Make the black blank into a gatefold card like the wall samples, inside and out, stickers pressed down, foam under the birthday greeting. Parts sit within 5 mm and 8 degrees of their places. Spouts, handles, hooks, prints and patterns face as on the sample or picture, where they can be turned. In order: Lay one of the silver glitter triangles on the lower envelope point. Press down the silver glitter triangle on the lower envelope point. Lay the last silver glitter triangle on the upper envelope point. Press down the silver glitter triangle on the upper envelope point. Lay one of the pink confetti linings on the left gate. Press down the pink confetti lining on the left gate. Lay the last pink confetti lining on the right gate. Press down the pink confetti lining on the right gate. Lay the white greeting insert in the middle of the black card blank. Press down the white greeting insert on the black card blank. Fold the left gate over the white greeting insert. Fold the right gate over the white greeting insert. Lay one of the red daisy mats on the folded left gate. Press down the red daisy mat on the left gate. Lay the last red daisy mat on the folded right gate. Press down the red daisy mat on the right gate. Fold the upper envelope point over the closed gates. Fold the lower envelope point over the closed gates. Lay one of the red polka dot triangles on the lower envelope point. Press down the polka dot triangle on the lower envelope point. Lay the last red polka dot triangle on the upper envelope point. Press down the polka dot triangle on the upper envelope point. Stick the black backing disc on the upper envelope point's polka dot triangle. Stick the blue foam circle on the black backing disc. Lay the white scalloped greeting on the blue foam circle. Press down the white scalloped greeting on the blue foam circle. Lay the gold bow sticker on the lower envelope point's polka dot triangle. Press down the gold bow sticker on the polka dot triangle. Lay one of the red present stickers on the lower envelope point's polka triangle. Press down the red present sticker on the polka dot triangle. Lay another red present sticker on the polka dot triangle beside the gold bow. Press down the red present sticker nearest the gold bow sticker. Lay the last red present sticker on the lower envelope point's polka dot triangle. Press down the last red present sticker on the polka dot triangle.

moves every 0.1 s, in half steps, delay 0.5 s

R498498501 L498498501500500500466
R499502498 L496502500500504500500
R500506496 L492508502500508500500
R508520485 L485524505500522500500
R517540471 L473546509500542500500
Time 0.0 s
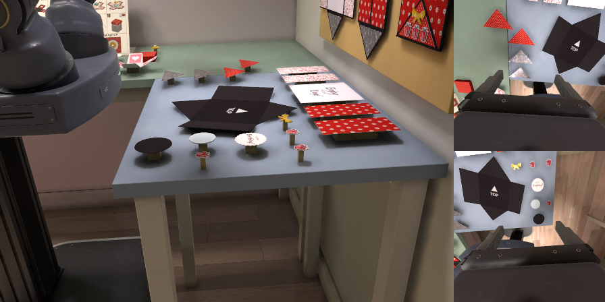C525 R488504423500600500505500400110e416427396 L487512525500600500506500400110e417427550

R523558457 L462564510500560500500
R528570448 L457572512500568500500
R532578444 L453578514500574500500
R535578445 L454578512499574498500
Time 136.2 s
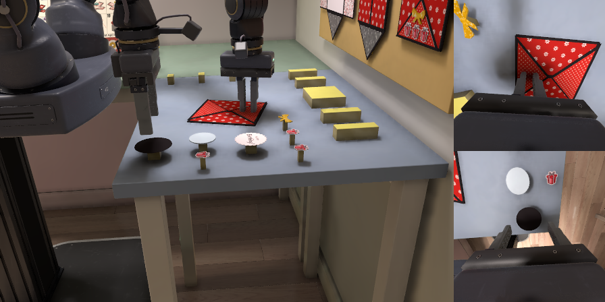C525 R465561410500600500505500400078e438429414 L510576464500600500404500526014e475468514

L502514508
hold
hold
R498504501 L497500499
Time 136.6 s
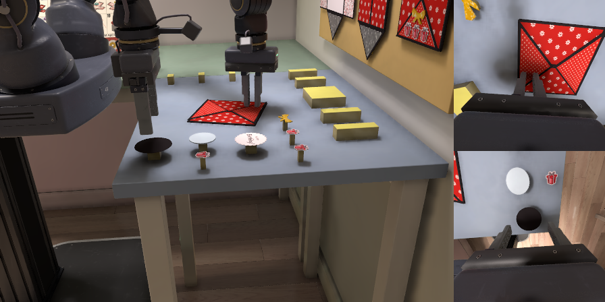C525 R465561410500600500505500400078e438428414 L513574470500600500404500526014e475467518

R498510501 L498490501
R498524501 L497464504500496500500
R498534501 L496440509500488500500
R496538500 L490436530500468500500
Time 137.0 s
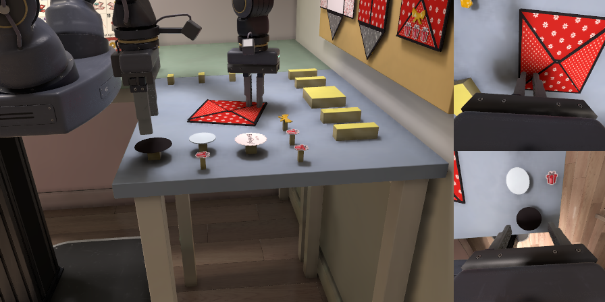C525 R465561410500600500505500400078e438428414 L514576472500600500404500526014e475468519

R498534501 L484448553500446500500
R498524501 L481466565498434501500
R498510501 L480480568498430501500
R498502501 L480486568501430502500
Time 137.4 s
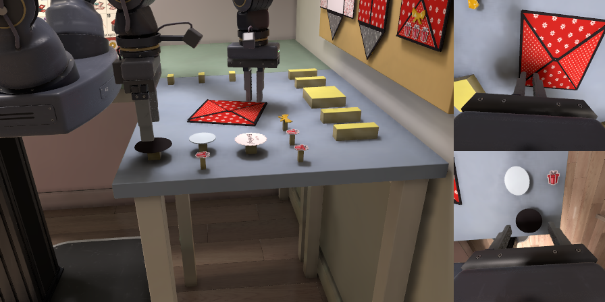C525 R465565410500600500505500400078e441430414 L514571473500600500403500524014e474466520

L480488568501432502500
L481488570500430500500
L482488567500430500500
L481488565500430500500
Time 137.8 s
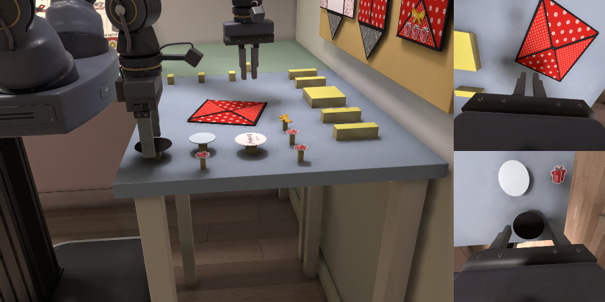C525 R465571410500600500505500400078e451435413 L511561484500600499402500483014e468455526

L480488568501430502500
L480488568500432500500
L481488565500432500500
L482488563501436502500
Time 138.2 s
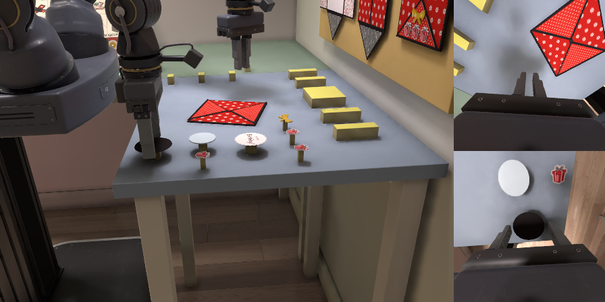C525 R465572410500600500505500400078e451436412 L507559499500600500424500435014e461448532

L485490555501444502500
L489492537500460500500
L494496519502480499500
hold
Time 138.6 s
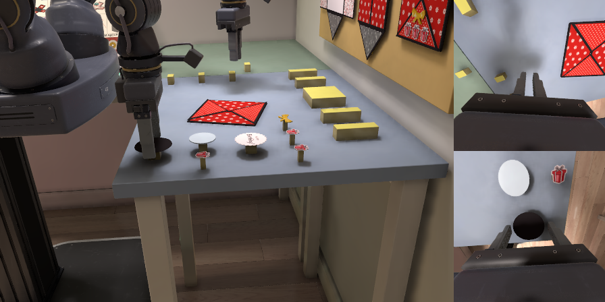C525 R465572410500600500505500400078e451436412 L504557514500600500468500405014e454442536

L498498501500500500500
hold
L498498501500500500500
R498500501500500500483
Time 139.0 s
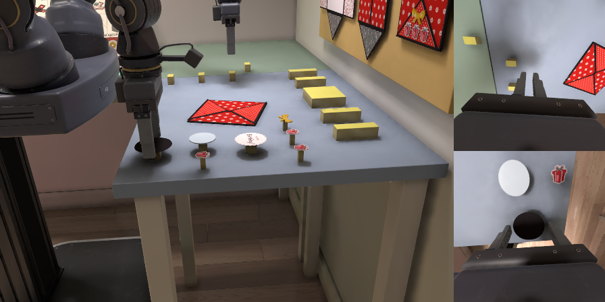C525 R465572410500600500505500400078e451436412 L501555524500600499504499400014e450439539

hold
hold
hold
R499498498
hold
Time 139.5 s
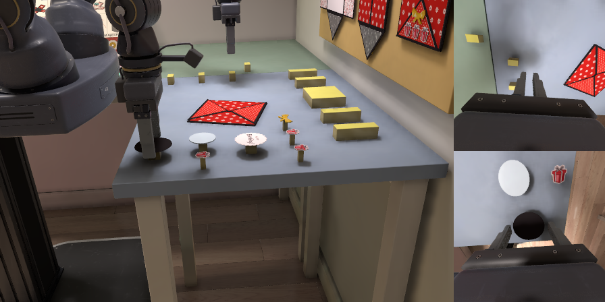C525 R465572410500600500505500400078e451436412 L501555524500600500506500400014e450439539

hold
hold
hold
R498494501
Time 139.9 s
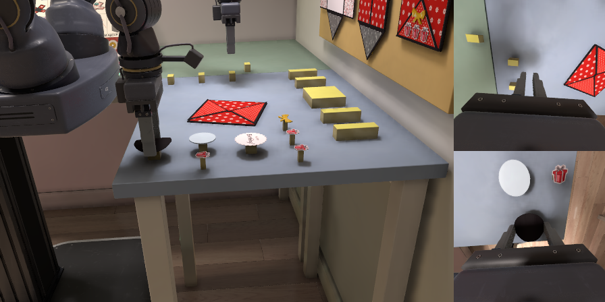C525 R465572410500600500505500400061e452436412 L501555524500600500506500400014e450439539

R498486501
R499466503
R506450513499502498500
R528460542499506498500
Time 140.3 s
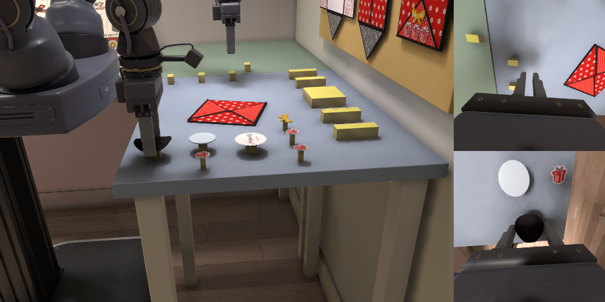C525 R465572410500600500505500400061e451436412 L501555524500600500506500400014e450439539

R553480570500512500500
R565494586499514503500
R568498591500514500500
R566500592500514500500
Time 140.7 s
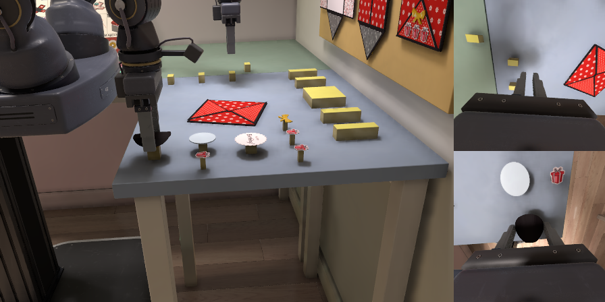C525 R465568410500600500505500400061e447433413 L501555524500600500506500400014e450439539

R563500587500516500500
R567500589502516499500
R567498589502514499500
R567498589502514499500e517534570
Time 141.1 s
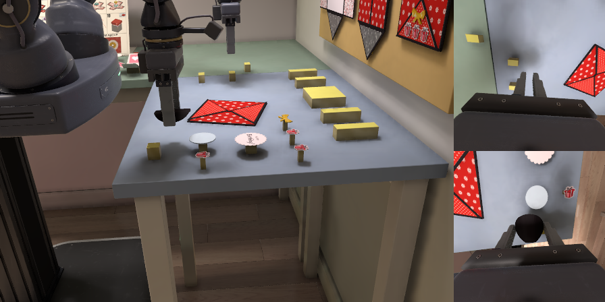C525 R475563423500600500498500400061e445431425 L501555524500600500506500400014e450439539

R563502587501514497500e518538567
R554516572499512498500e525542555
R538530548500508500500e529542539
R521528525502504499500
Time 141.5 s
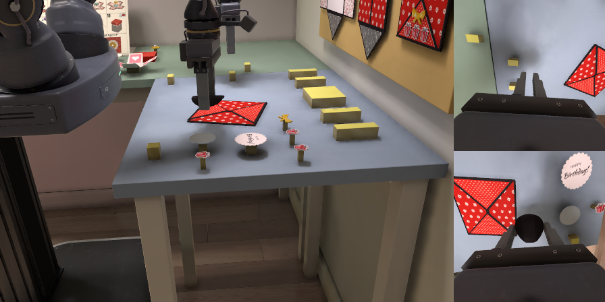C525 R490563443500600499486499401061e451436441 L501555524500600500506500400014e450439539

R505518506
R499508498
hold
hold
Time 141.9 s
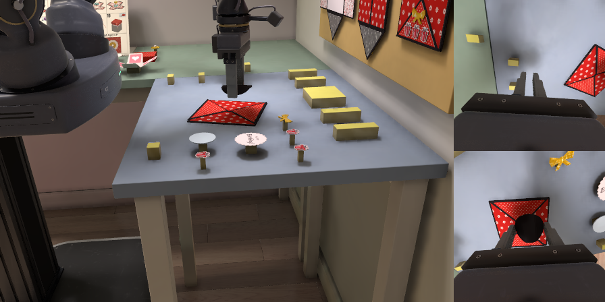C525 R504564461500600499476499403061e455445455 L501555525500600500506500400014e450439539

hold
hold
R497498499
hold
